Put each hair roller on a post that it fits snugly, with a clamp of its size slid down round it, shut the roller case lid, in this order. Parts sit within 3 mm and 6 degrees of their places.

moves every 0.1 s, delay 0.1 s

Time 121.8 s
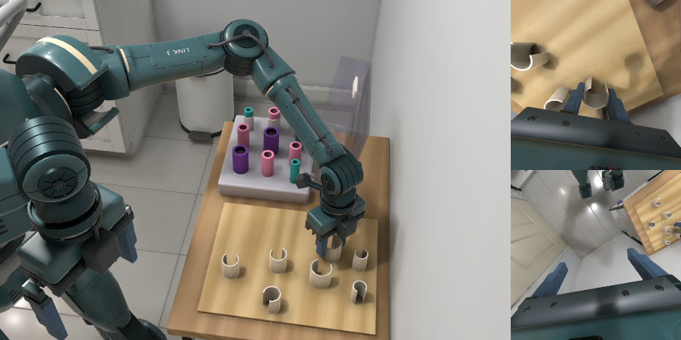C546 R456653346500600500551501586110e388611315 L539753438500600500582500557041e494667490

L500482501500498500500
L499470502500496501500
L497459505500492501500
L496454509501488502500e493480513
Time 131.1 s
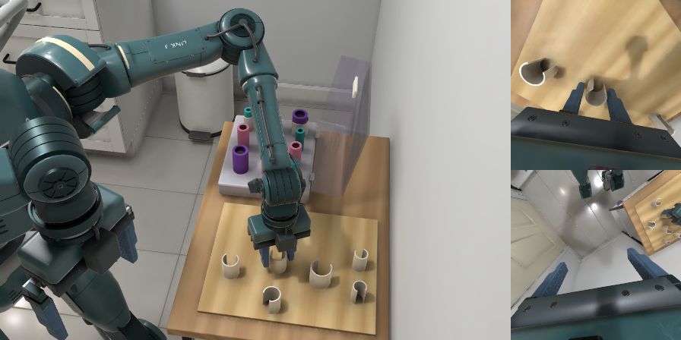C546 R456653346499600500551501586110e388611315 L512753430500600500595500530034e493664494

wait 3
L500501500500500500490
hold
hold
L500499500
L500494501
L500481502500497500500
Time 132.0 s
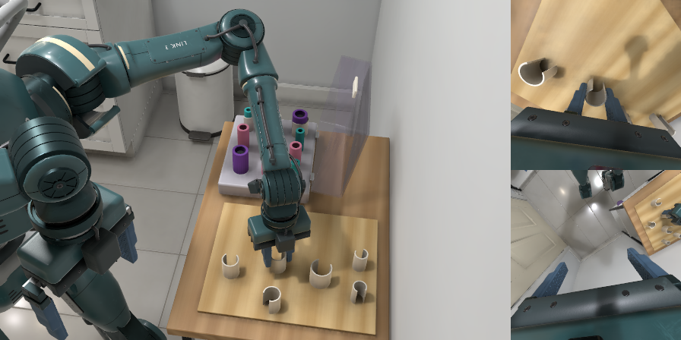C546 R456653346499600500551501586110e388611315 L512752430500600500595500530033e492664495

L499468505500493500500
L497459512500486501500e489485519
L495455521501480502500
L493461533501477503500
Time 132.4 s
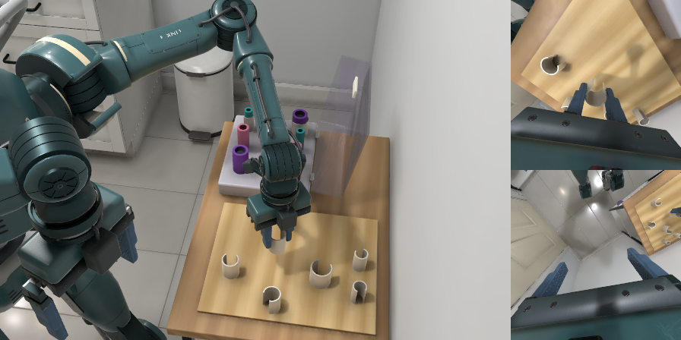C546 R456653346499600500551501586110e388611315 L511735435499600500587501549033e487658503

L492471543501476503500
L490480551502475503500
L489487555502475503500
L488491556503475502500
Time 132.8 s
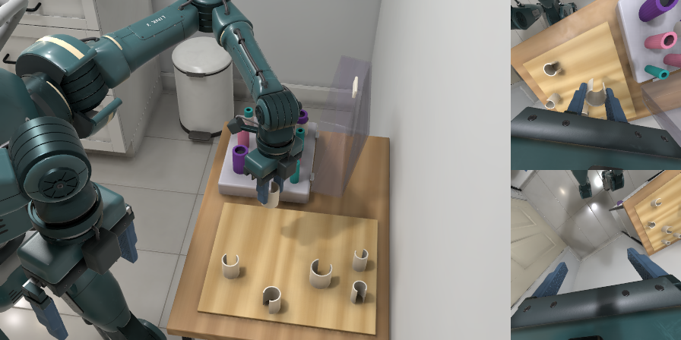C546 R456653346499600500551501586110e388611315 L507725456495600500564503577033e472663521

L487493557503475502500
L487494557503475502500
L487495557503475503500e455527521
L486497557503475503500e458525515
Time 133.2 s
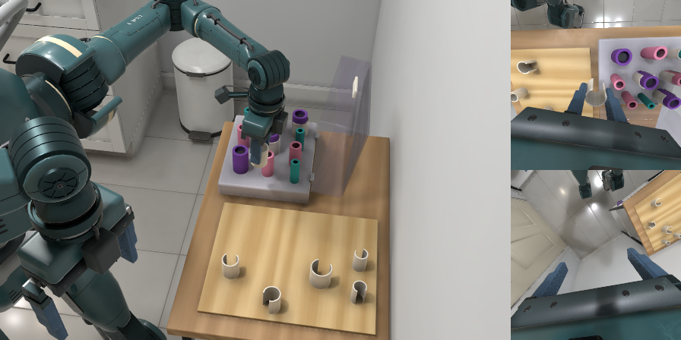C546 R456653346499600500551500586110e388611315 L501722481492600501530502595033e452673534

L487498555503476502500e459513513
L487500554504479502500e463498511
L489502549504483502500e468489509
L492506536503489501500e476491506
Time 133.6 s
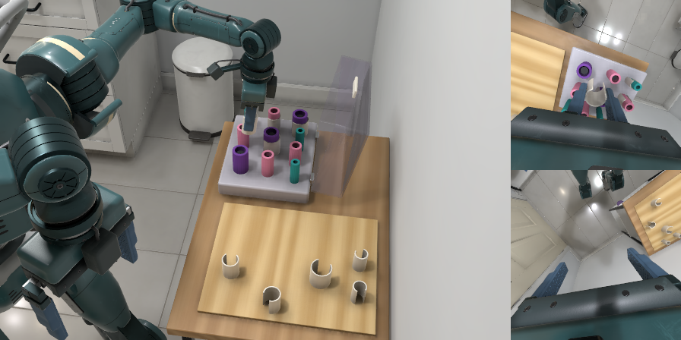C546 R456653346500600500551501586110e388611315 L496722503488599501500499600033e436675538

L495509524501495500500
L498508512
L499505505
L500503501
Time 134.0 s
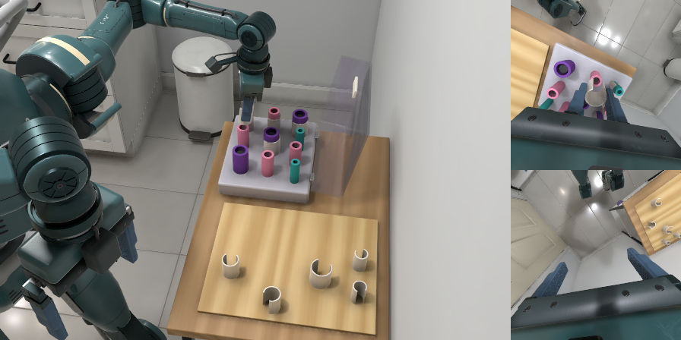C546 R456653346499600500551501586110e388611315 L495725510488599502495498600033e432674539

L500502500
L500502500
hold
hold
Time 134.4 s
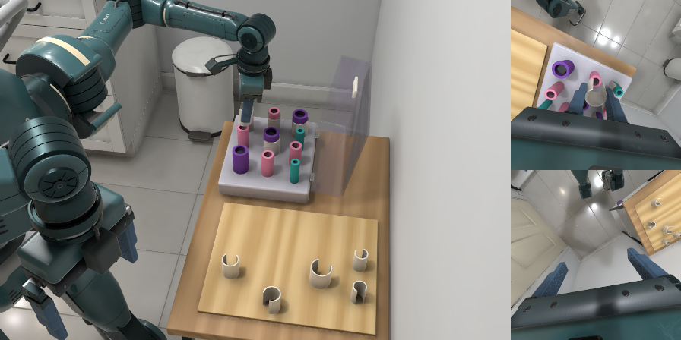C546 R456653346500600500551501586110e388611315 L495726510488599502495498600033e432674539

L500500500500499500500
hold
hold
L500504499
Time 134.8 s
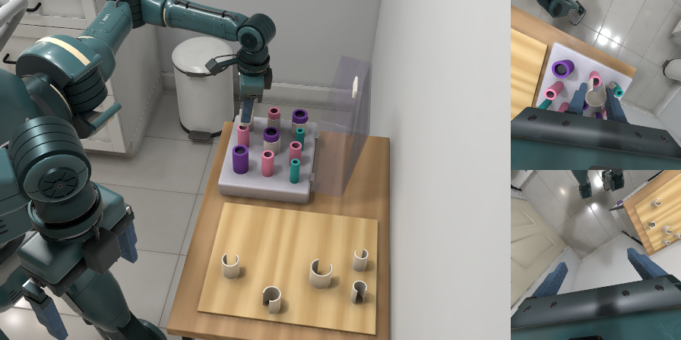C546 R456653346499600500551501586110e388611315 L495726510488599502494498600033e432674539

L499508499
L499510500
L498510500
L499508500
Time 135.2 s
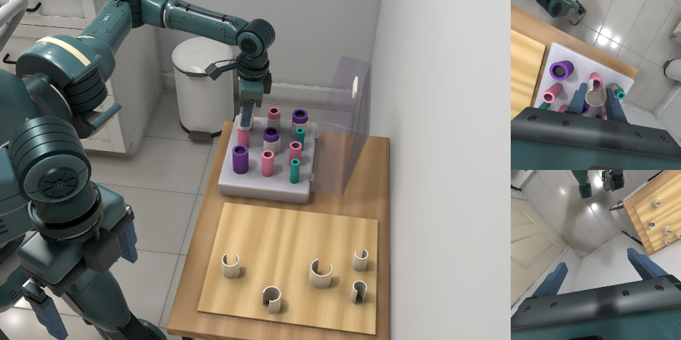C546 R456653346499600500551501586110e388611315 L494730510488599502494498600033e431674539

L499505500
hold
L500501500
hold
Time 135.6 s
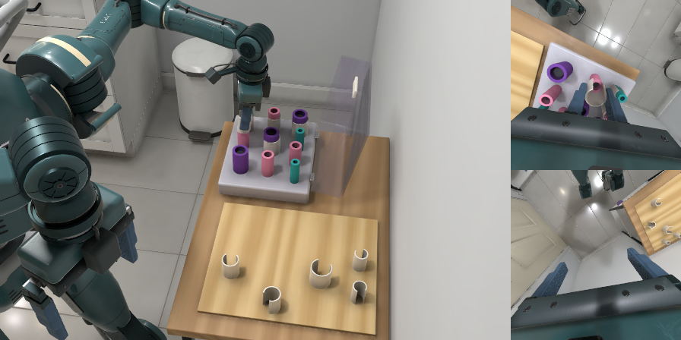C546 R456653346499600500551501586110e388611315 L494732510488599502494498600033e431673539

hold
L499502501499500498500
L499504501498500495500
L499508500498501493500e483507501
L499513500499502493500e485508500
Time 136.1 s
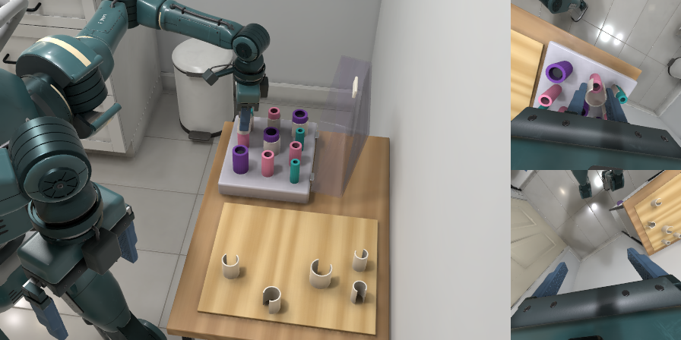C546 R456653346500600500551501586110e388611315 L493734510495600500495500600033e427675539

L499519500500502495500
L500523500500502498500
L500520500
L500515500500500500510
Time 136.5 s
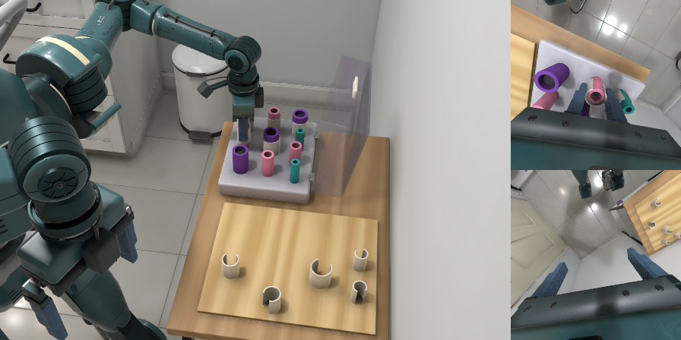C546 R456653346499600500551501586110e388611315 L493742510499600499498501600033e425676539

L500510500500500500509
L500505500
hold
hold
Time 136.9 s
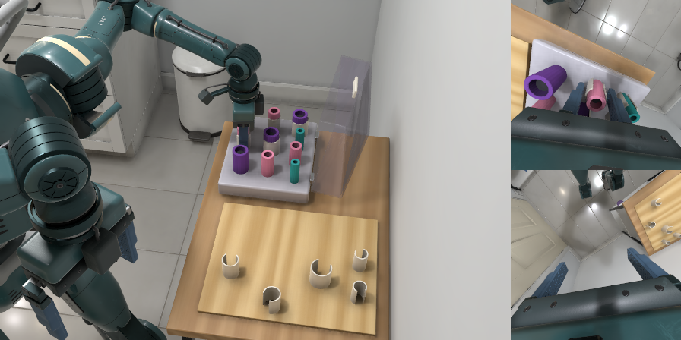C546 R456653346500600500551501586110e388611315 L493745510499600499498501600042e426675539

L500500500
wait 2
L500497500
L500493500
L500482500500502500500e496502500
L500471499500505500500e496502500
L500465494500509500500e500500500
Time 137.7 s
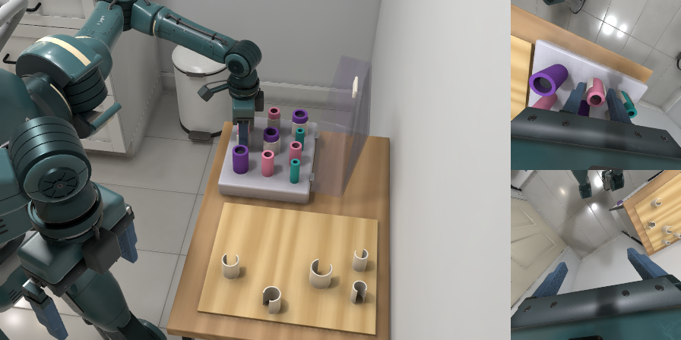C546 R456653346499600500551501586110e388611315 L493739510499600499500501600042e424676539

L500467487500513500504
L501478472500515500500
L501492460500516500500
L501501453500517500500
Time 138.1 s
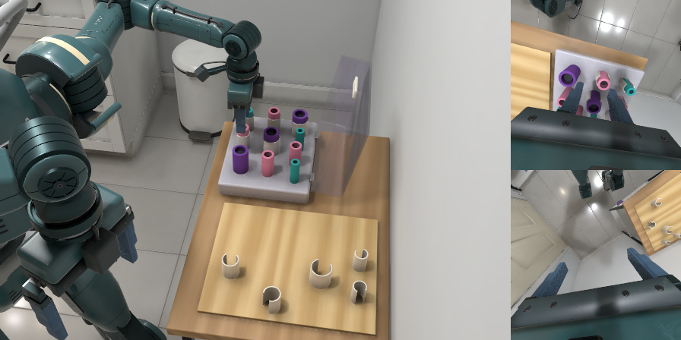C546 R456653346499600500551501586110e388611315 L493728501499600500520501598046e430674539

L502505449500518500500e536495495
L502506448500518500500e542494491
L501506448499518500500e544493487
L500507448499518500500
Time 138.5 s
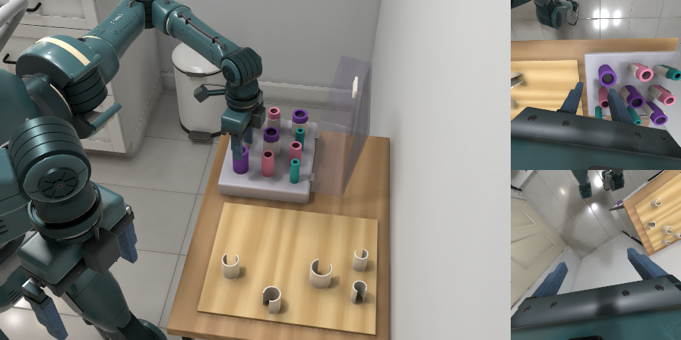C546 R456653346499600500551501586110e388611315 L494730479499600500545500589046e448671536

L500508448499518500500
L498509448499518500500
L497510448499518500500
L495511449500518500500
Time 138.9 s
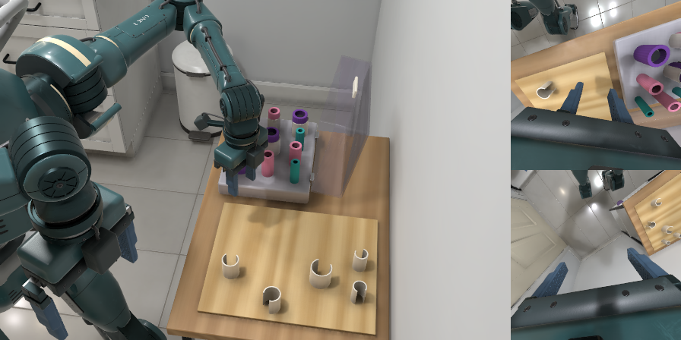C546 R456653346500600500551501586110e388611315 L493733456499600500568500573046e470666524

L494513450500518499500
L493515453499516499500e537495458
L492516458499512500500e531497460
L493514468499508500500e522500466
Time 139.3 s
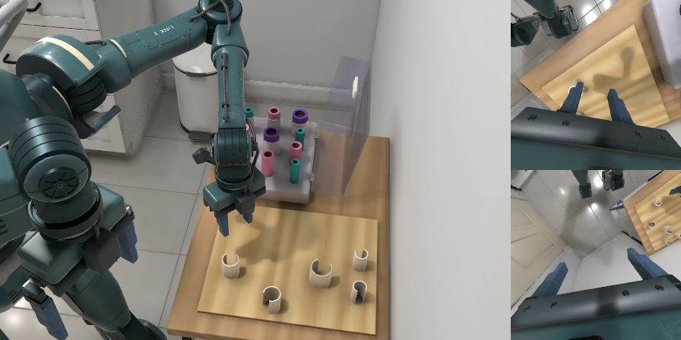C546 R456653346499600500551501586110e388611315 L490740435500600500584500554046e487664505

L495513478
L498509488
L500505496500500500500
hold
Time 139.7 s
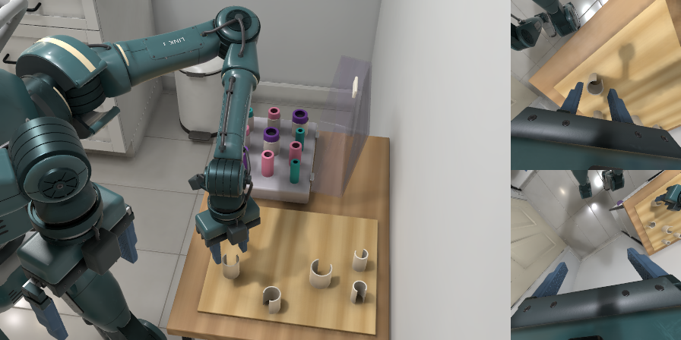C546 R456653346499600500551501586110e388611315 L488744426500600500587500550046e491665498

L500500500
hold
hold
L500508500
L499515500
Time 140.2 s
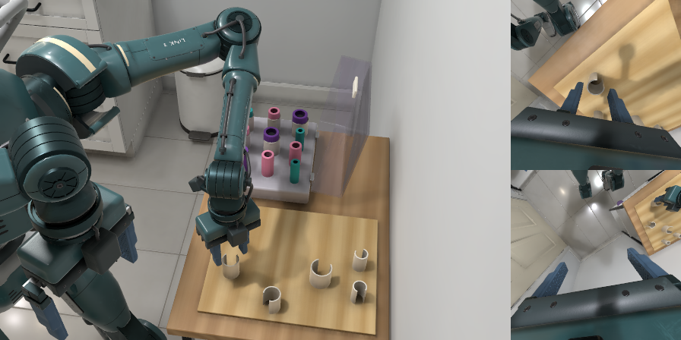C546 R456653346500600500551501586110e388611315 L488746426500600500587500550046e491666497

L499519500
L500518500500500500480
L501512500
L500506500
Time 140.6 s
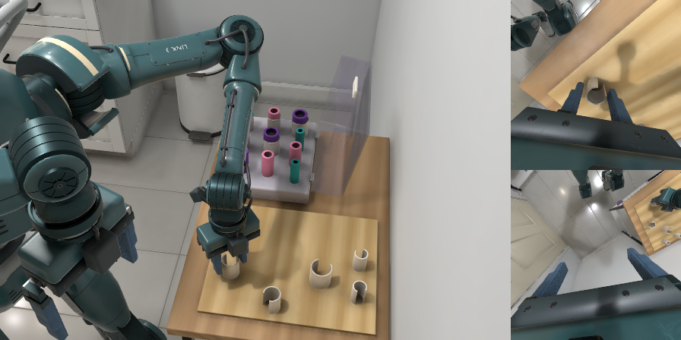C546 R456653346499600500551501586110e388611315 L488753426500600500587500549035e492669495

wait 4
L500501500500500500490
hold
hold
L500499500
L500494500
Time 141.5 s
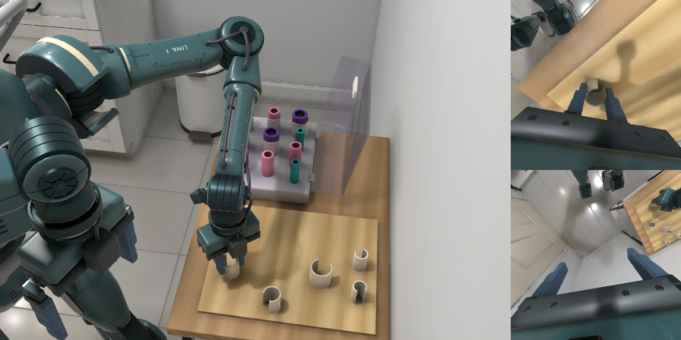C546 R456653346499600500551501586110e388611315 L488753426500600500587500549033e492669495

L502482502500496500500
L504471505500492500500
L508463511500484501500
L514459518500477502500
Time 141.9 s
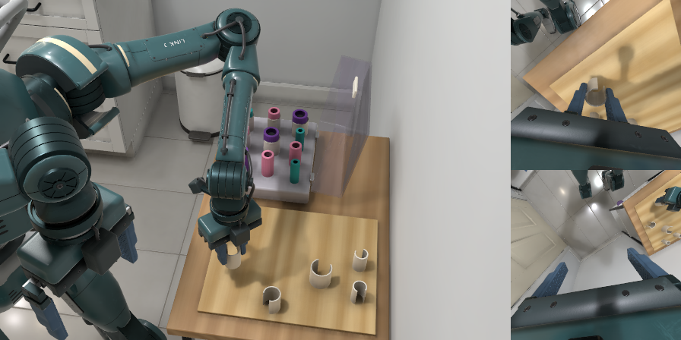C546 R456653346499600500551501586110e388611315 L490742429499600500579500561033e489665501

L521463527501473503500e482488526
L527472534502471503500
L530481539502471502500
L531487542502471502500
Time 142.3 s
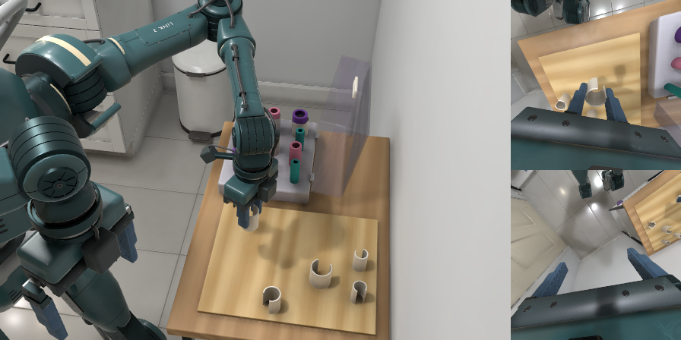C546 R456653346500600500551501586110e388611315 L501728443495600500547502588033e480662514

L529490544502471502500
L528491546503471502500
L525492548503472502500
L522492549503472501500
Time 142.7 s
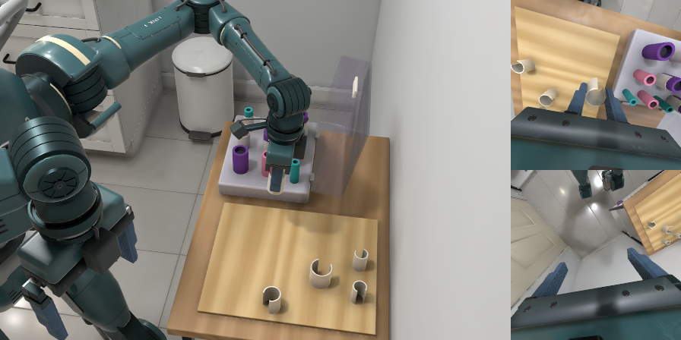C546 R456653346500600500551501586110e388611315 L514724463492600500504500600033e472664522

L518494550504472501500
L516495551504472502500
L514498548504475502500
L512501543503480501500
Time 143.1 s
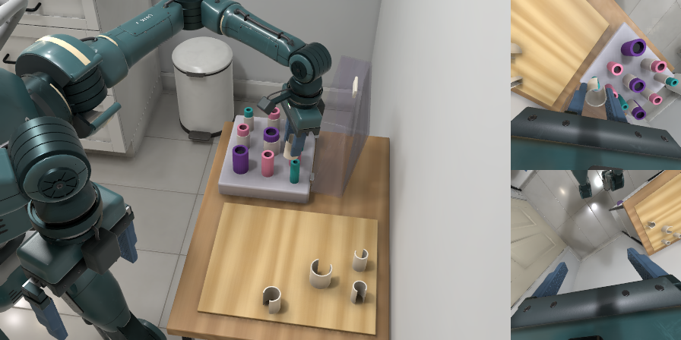C546 R456653346500600500551501586110e388611315 L521722485488599501464495593033e465666527

L509506532502488500500
L506509520501495500500
L503508509
L501505503
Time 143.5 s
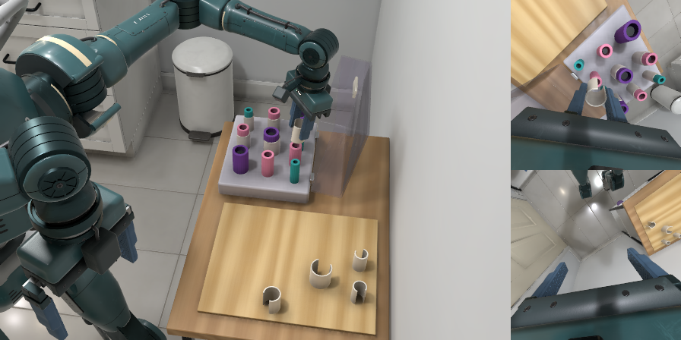C546 R456653346500600500551501586110e388611315 L524725495488599501453493588033e463666528

L500503500
L500502500
hold
hold
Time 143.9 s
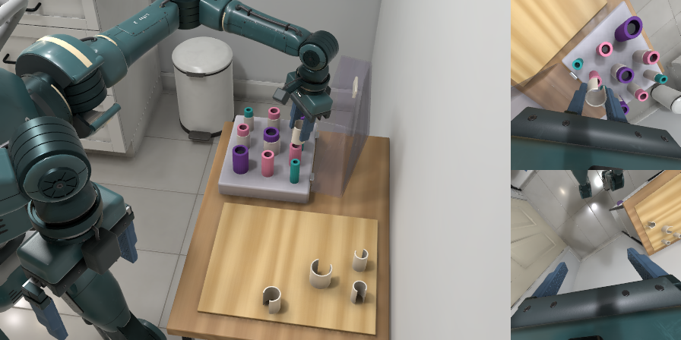C546 R456653346499600500551501586110e388611315 L524726495488599502453493588033e463666528

hold
L499505500
L499510500
L499511500
L499510500
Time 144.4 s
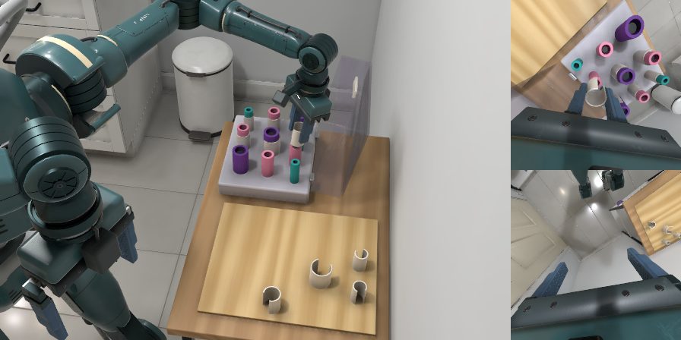C546 R456653346499600500551501586110e388611315 L524729495488599502453493588033e463666528

L499508500
L499505500
L500502500
hold
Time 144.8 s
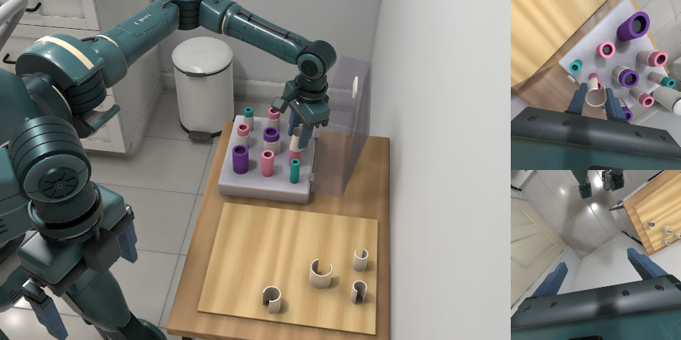C546 R456653346499600500551501586110e388611315 L523732495488599502453493588033e463667528

L500500500
hold
L500500500500500499500
L500502501500500497500
L499504501499500494500
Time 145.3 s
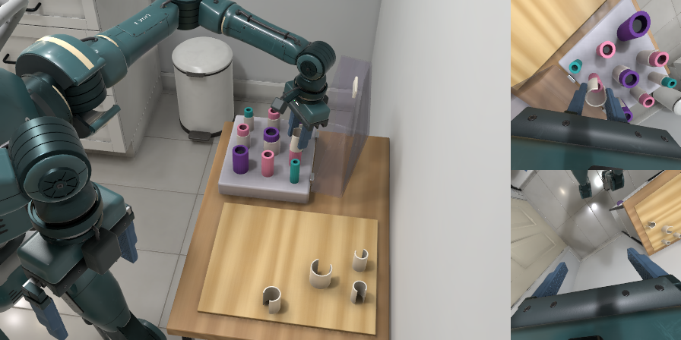C546 R456653346499600500551501586110e388611315 L523732495490599502453494588033e463667529

L498509500498500493500
L499513500498500493500
L500519500499500495500
L500523500
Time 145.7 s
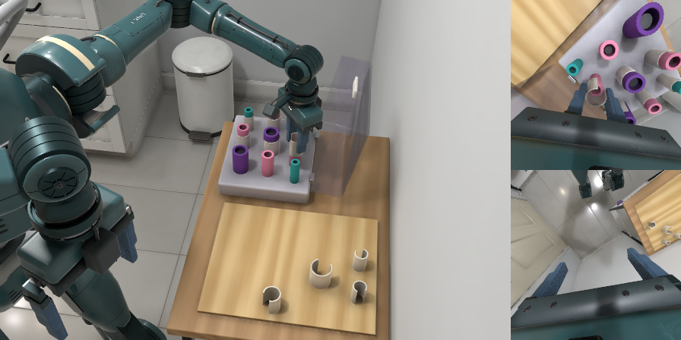C546 R456653346500600500551501586110e388611315 L523738495499600499453500588033e458667531

L500520500
L500515500500500500510
L500510500
L500505500
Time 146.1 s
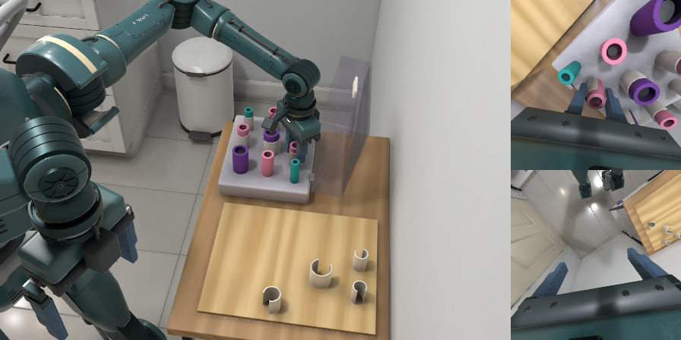C546 R456653346500600500551501586110e388611315 L523745495499600499453500588041e460667530

L500502500
hold
hold
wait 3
L500497500
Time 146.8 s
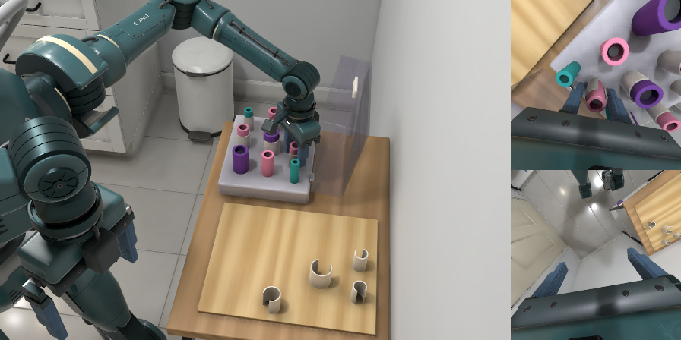C546 R456653346500600500551501586110e388611315 L523746495500600499453500588043e460667530

L500492500500501500500
L500480500500506500500
L500469499500513500500
L499465493500522500500
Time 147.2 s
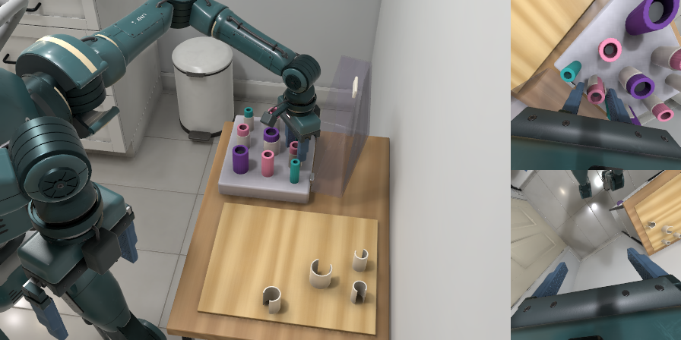C546 R456653346499600500551501586110e388611315 L523737495500600499462501593043e458667531

L498466484500531500511
L497478469500537500500
L497491456500540500500
L498501448500541501500
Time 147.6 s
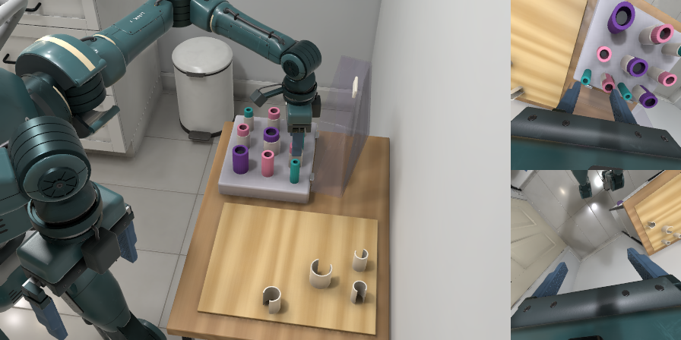C546 R456653346499600500551501586110e388611315 L522727482500600499515501599054e462666529

L499505445500543501500
L502506444500544500500
Re500500500 L506507445500543500500e535494469
L510507446499542500500
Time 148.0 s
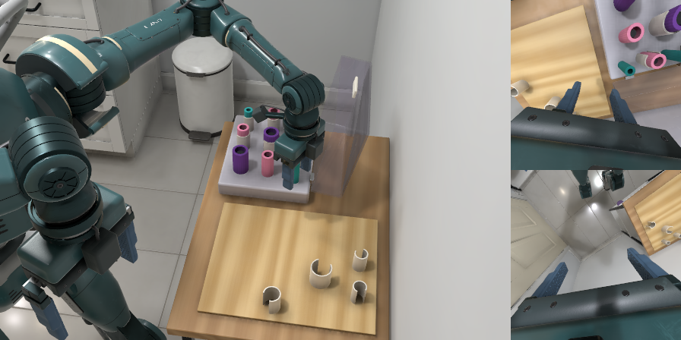C546 R456653346500600500551501586110e388610315 L522730458499600500572500569054e477665517

L513506446499543500500
L513509447500543500500
L515511448500542500500
L515516453499538500500e523504456
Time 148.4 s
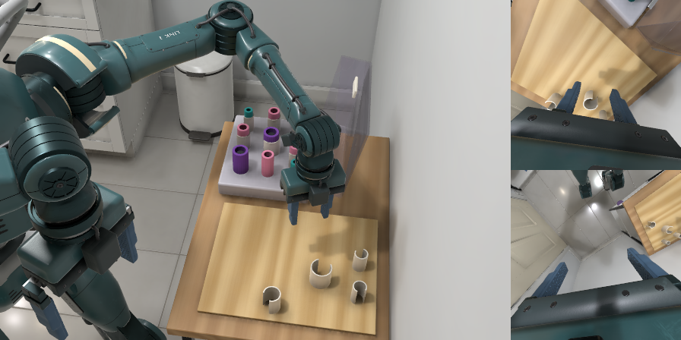C546 R456653346500600500551501586110e388610315 L528734435499600501599501511054e491665498

L513521460499533500500e517505461
L509522474499521499500
L505520486500510499500
L502514495
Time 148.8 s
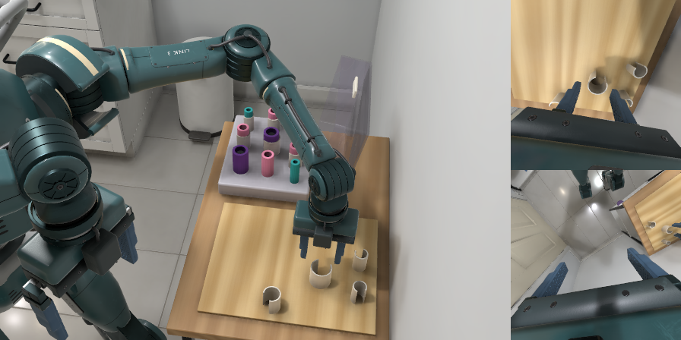C546 R456653346499600500551501586110e388611315 L532743422500600500597501477054e496668485

L501508499
hold
hold
hold
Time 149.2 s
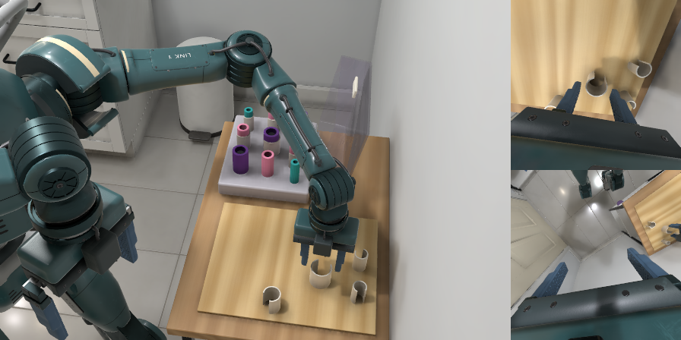C546 R456653346500600500551501586110e388611315 L532745422500600500597500477054e496669484

L500508500
L500516500
L499521500
L500520501500500500480
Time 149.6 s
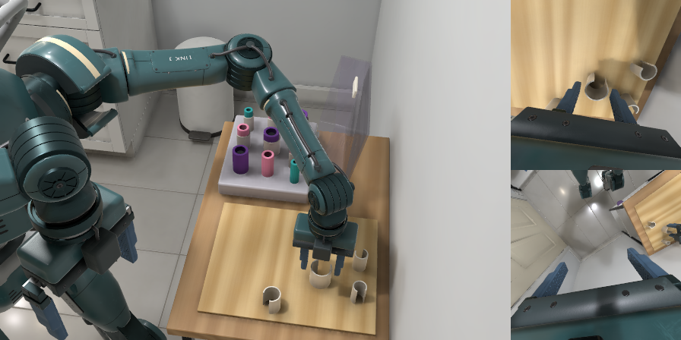C546 R456653346499600500551501586110e388611315 L532750422500600500597500477054e496671483

L500513500
L500506500
hold
hold
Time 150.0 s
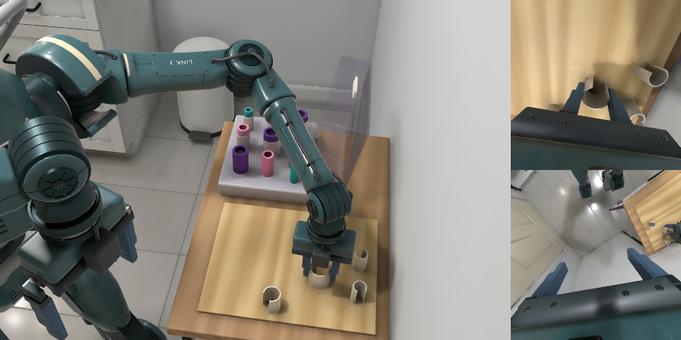C546 R456653346500600500551501586110e388611315 L532754422500600500597500477041e496673483

hold
L500502500500500500490
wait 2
L500499500
L500493501500499500500
L499479503500494500500
L496466507500486501500e497483513
L491458516500475502500e494480522
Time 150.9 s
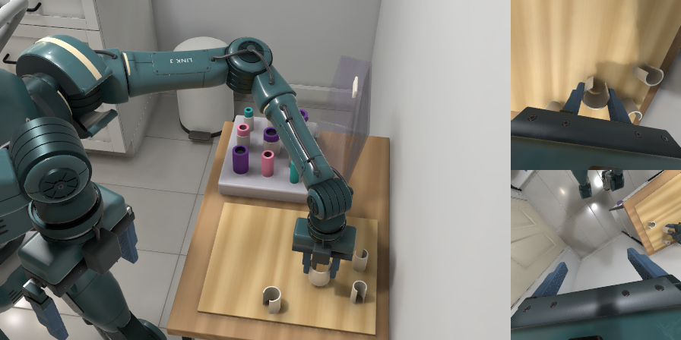C546 R456653346499600500551501586110e388610315 L532748423500600500599500483041e496669486

L486456526501466502500e488481531
L479465537502462502500
L475474546502460503500
L472483551502459503500
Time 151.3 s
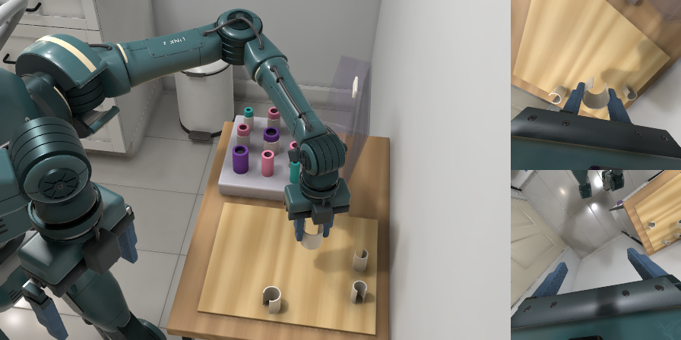C546 R456653346499600500551501586110e388610315 L525731436497600501594502534041e488663503

L471489553503459503500
L470493554503459503500
L469494554504459503500
L469494553504460502500
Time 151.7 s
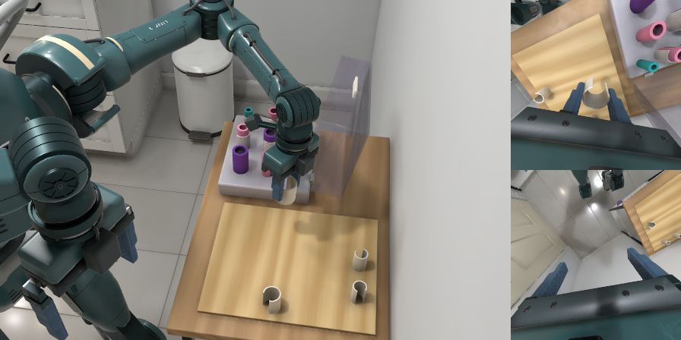C546 R456653346499600500551501586110e388610315 L512726459493600501556504583041e471665523

L469495553504460502500
L470496551504463502500e450510526
L472497547504469502500e452513521
L478500536503480502500e464509513
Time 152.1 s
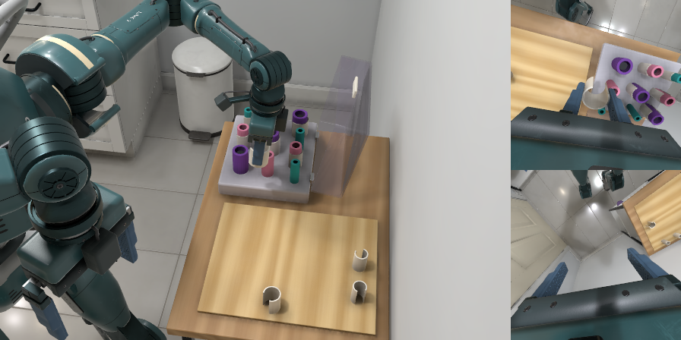C546 R456653346499600500551501586110e388610315 L499724481490599501502499600041e449669535

L485504526502490501500
L492505514
L497503506
L499502502501500501500
